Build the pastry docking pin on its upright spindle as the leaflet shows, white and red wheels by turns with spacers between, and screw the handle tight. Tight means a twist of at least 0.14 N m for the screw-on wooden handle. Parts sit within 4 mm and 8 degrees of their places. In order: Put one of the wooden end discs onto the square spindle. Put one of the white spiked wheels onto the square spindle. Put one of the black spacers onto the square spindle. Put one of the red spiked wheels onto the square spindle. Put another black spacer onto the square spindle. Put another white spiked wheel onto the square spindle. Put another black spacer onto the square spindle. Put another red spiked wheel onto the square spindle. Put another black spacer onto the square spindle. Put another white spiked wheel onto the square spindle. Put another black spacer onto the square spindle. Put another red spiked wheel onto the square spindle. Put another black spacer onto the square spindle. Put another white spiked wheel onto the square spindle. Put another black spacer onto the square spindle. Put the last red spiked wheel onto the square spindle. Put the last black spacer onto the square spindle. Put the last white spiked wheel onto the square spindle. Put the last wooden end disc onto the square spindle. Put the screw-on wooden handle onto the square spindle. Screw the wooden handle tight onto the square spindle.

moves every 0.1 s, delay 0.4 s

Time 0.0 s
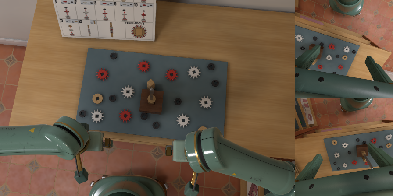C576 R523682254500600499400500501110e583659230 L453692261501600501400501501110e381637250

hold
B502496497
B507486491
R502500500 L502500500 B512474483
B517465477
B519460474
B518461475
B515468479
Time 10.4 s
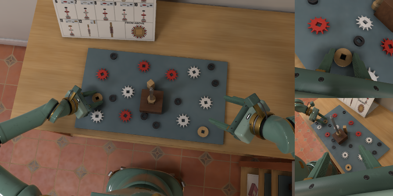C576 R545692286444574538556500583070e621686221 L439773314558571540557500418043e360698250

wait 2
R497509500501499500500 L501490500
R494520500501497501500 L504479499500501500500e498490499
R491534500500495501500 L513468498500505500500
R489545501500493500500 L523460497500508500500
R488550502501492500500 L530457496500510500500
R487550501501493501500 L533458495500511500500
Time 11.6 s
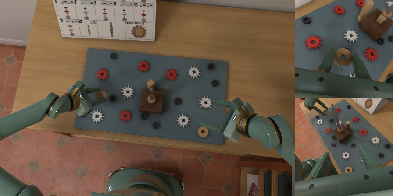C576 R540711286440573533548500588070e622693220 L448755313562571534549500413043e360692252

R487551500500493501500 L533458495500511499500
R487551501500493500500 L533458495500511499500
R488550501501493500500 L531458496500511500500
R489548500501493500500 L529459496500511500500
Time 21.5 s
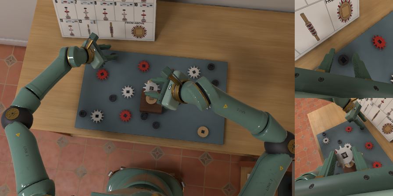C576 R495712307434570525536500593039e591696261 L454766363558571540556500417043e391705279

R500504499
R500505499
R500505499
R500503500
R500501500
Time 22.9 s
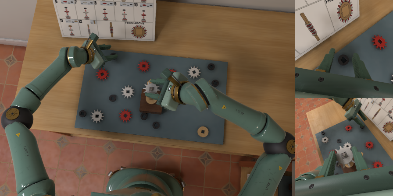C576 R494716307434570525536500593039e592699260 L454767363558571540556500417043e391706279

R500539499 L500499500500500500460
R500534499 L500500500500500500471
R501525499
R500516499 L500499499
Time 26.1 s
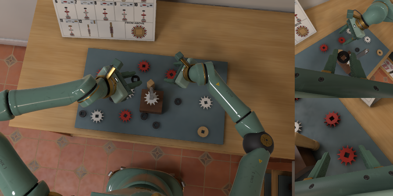C576 R515766338450582528549500587070e582714262 L485713316558571539556500417029e384666273

L508510498
L502511498
L500509499
L500506499
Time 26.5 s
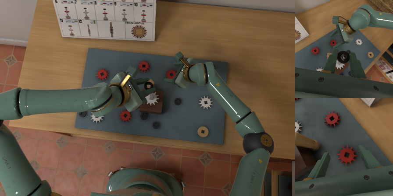C576 R515766338450582528549500587070e582714262 L497708310559571539555500417029e392660275

hold
hold
hold
L500500500
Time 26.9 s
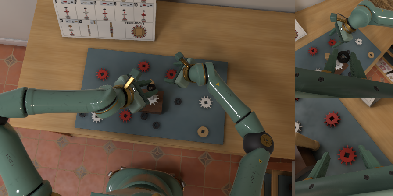C576 R515766338450582528549500587070e582714262 L498712310559571539555500417029e394662277

L500502501
L500504500
L500504499
L500504499
L500504500
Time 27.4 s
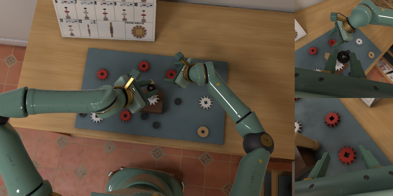C576 R515766338450582528549500587070e582714262 L498713310559571539555500417029e394663278

L500504500
hold
hold
hold
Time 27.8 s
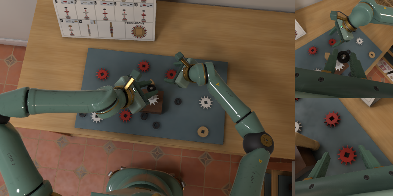C576 R515766338450582528549500587070e582714262 L498714310559571539555500417029e395664278

R500507501500501500500 L500508499
R500514502500502500500 L500518499e501506503
R500516502 L499529499
R501513501 L500536499
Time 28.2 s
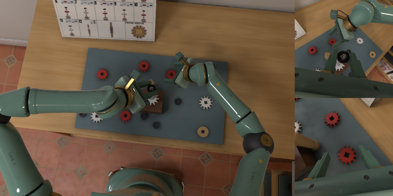C576 R515766338450582528549500587070e582714262 L498715310559571539555500417029e395665278

R501508500 L500540499
R500503499500501500460 L500540500
R500500499500501500460 L499537500e503524505
R500499499501500500460 L499531499
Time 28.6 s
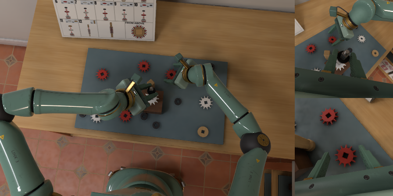C576 R515771339450582529551500586070e580716262 L498725310559571539555500417029e395668280

R500499499500499500461 L500522499500500500500
L500514499
R499499500500500500500 L500507499
L500502499500500500514
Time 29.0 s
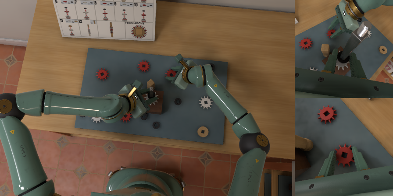C576 R515773339451582529551500586039e580717262 L498742310559571539555500416029e396679283

hold
hold
hold
hold
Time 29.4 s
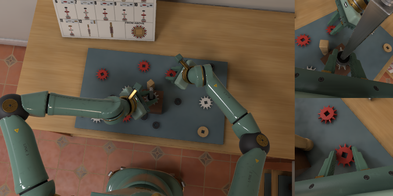C576 R515773339450582529551500586039e580717262 L498747310559571539555500416029e397685283

hold
R500490500500502500500 L492494495
R501479500500504500500 L482489490
R500466500500507500500 L468488486500501501500
R500456499500509500500 L457493485499503502500e460488477
R498450497500510500500 L451502488498504502500e458489472
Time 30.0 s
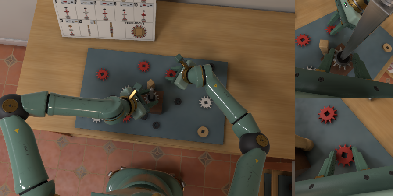C576 R515772339450582529551500586039e580717262 L497747310559571539555500416043e397685283

R496450494500510500500 L449511492498505503500e459494469
R493451490500510500500 L449516494498505503500e462502467
R490452487500511500500 L448517495498505503500e462510463
R487454483500511500500 L448517495498506504500e463517460
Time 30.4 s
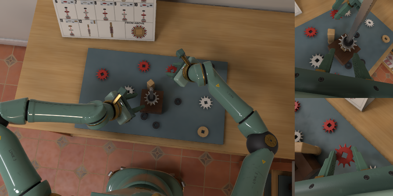C576 R515757339454582535560500580039e584711262 L482743304559572537553500415043e385681276

R486455480500510500500 L448517496498506504500e467515459
R485457478500510500500 L448517496498505504500e473513460
R484458478500510500500 L448517495498505504500e478513461
R483458477500510500500 L448517495499505504500e483511464
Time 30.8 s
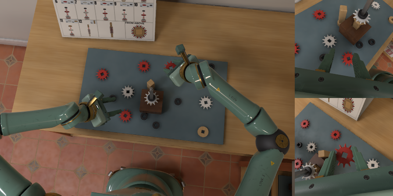C576 R512736334460582542572500569039e587701263 L460750301558576530546500411043e367682261

R483460476500510501500 L451517496499505504500
R483470474500509501500 L466518497499505503500
R482482473499508500500 L482519498499503502500
R482493475499507500500 L493512500499502502500
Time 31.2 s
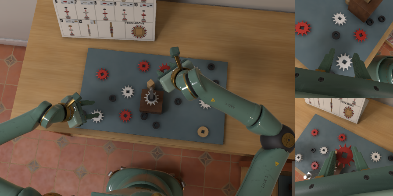C576 R506718325467582548582500557039e586690265 L438758298556579524539500408043e356688244

R484500477500506500500 L497504500
R490507485
R495510493500501500500
R499512498
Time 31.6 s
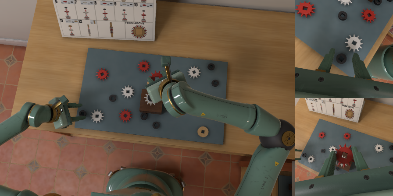C576 R499707314474582551589500545039e582680266 L425766297554582519534500406043e353691235

R500510499
R500505499
hold
hold
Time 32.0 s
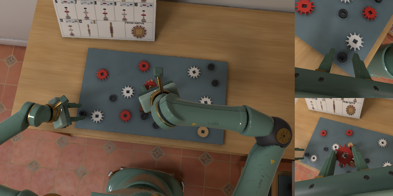C576 R495710308476582552591500541039e578679268 L425766297554582519533500406043e353691236

R501501500
R501503500
R500504499
R500505499
R500505500
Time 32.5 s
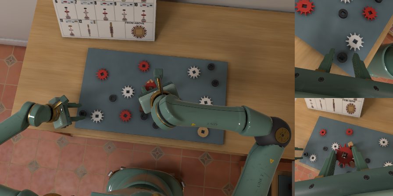C576 R495712308476582552591500541039e579680268 L425766297554582519533500406043e353691236

R501505500
hold
R500501499
hold
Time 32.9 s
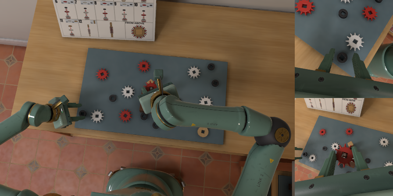C576 R495714308476582552591500542039e579681268 L425766297554582519533500406043e353691236

hold
hold
R500508500 L500507499
R500517500 L500515499
R500528500 L500517500
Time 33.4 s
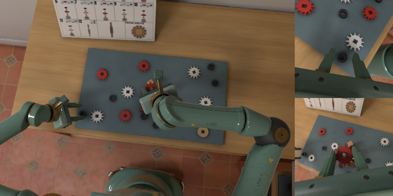C576 R495716308476582552591500541039e579682268 L425766297554582519533500406043e353691236

R500535500 L500514500
R501539499 L500508500500499500500
R501538499 L500502500500499500460
R500534499 L500499499500500500460
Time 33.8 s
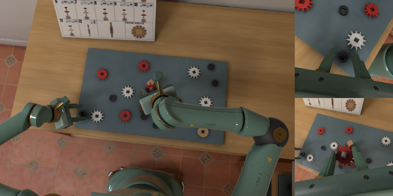C576 R495721308476582552591500541039e579684268 L425770297554582519533500406043e353691237

R500529499 L500499499500500500460
R500521499
R500513500
R500506500
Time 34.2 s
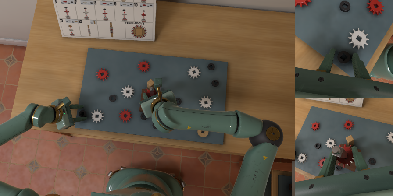C576 R496737308476582552591500541039e580694268 L425773297554582519534500406029e354692239

R500502499500500499531
R500500499
hold
hold
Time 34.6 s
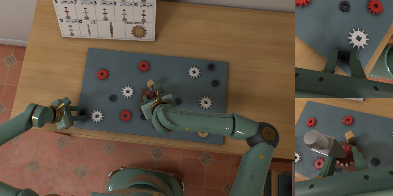C576 R495745308476582552591500541039e580701267 L425773297554582519534500406029e354692239

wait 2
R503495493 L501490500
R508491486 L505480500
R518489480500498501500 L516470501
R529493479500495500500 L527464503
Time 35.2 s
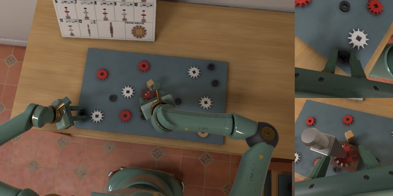C576 R495746308477582552591500541070e580701267 L425773297554582519534500406029e354692239

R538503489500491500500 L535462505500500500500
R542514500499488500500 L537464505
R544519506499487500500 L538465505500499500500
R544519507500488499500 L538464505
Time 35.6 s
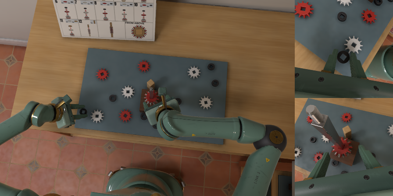C576 R501742302475582552590500543070e585699265 L429763298554582519534500406030e354691238

R544519507500488499500 L538464505
R544519507500487500500 L538464505500499500500
R543518507500487500500 L538465505
R543518506499488500500 L538465505
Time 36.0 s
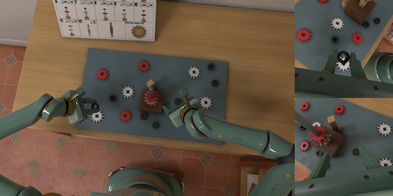C576 R519748302467582547581500558070e602702251 L445748301553582520535500406029e358686247

R542519506499488500500 L537464506
R538519505500488500500 L537464505501499499500
R526518503500490499500 L538464505e532477520
R513517501500493499500 L538465506500499500500e534474518
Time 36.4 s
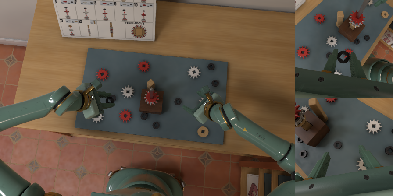C576 R537756306458582540569500572070e613703237 L462732303553582520536500407029e366679260

R504510500 L538467506
R500503499500499500500 L538472505
L535483504501499499500
L530495504
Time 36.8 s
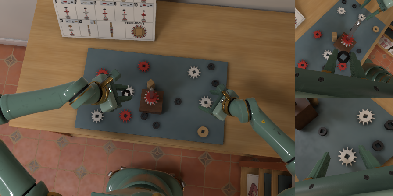C576 R551764309453582532557500582070e616703232 L478717306553582521537500407029e379670270

L520505503
L509511501
L502512500
L500510499500500500500
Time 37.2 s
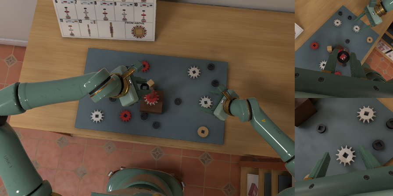C576 R551766309452582532555500583070e615704232 L494707309553582522538500408029e394662277

hold
hold
L499500500
hold
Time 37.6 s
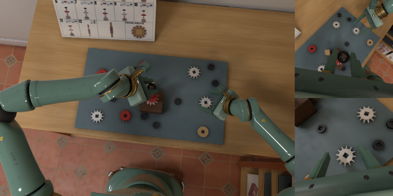C576 R551766309452582532555500583070e615704232 L498712310553582522538500408029e399663280

hold
hold
L500500499
L499502498
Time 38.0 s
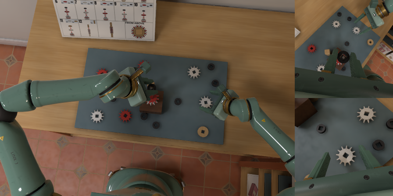C576 R551766309452582532555500583070e615704232 L498712310553582522538500408029e399664280

L499504498
L499505499
L500505500
L500505500
L500503500
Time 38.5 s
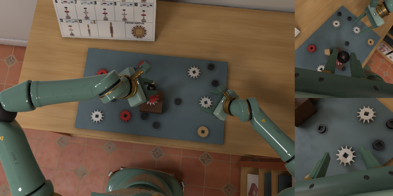C576 R551766309452582532555500583070e615704232 L498713309553582522538500408029e399664280

L500501499
hold
hold
hold
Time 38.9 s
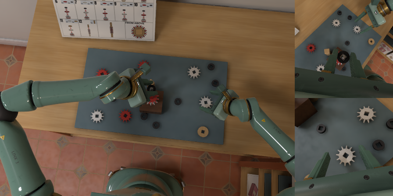C576 R551766309452582532555500583070e615704232 L498716310553582522538500408029e399665280

R500508499500501500500 L500507500
R500515499 L500516500
R499517500500501500500 L500526499
R500514500 L499533499
R500508500501501500500 L499536499e503516505
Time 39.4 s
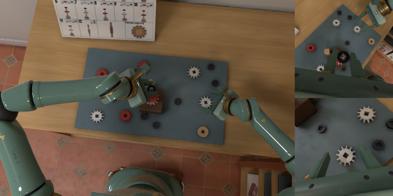C576 R551766309452582532556500583070e615704232 L498716309553582522538500408029e399665280

R500502499501501500460e501499500 L500536499e503515504
R500499499500500500460 L500531499
R500498500500500500460 L500525499
R500500499500500500461 L499519499
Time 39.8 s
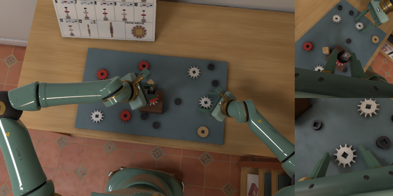C576 R551773309453582532557500582070e614707232 L498728310553582522538500408029e399671282

L499512500
L499505500
L500502499500500500514
hold
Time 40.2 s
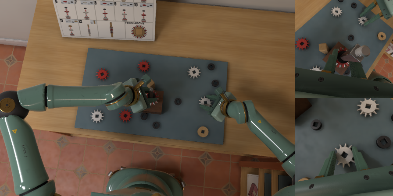C576 R551773309453582533557500582039e614707232 L498741309553582522538500408029e400677284

hold
hold
hold
hold
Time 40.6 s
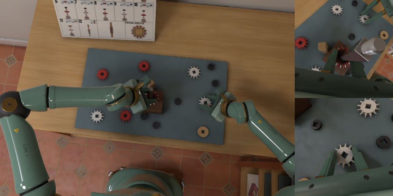C576 R551773309453582533557500582039e615707232 L498744309553582522538500408043e400679284

R499491500 L492494497
R496479500 L482490494
R487465500500502500500 L469492493
R478458500500503500500 L458499496500501500500
R471455500500504500500 L456513502
R468455501500504500500 L458525508499502500500e468512482
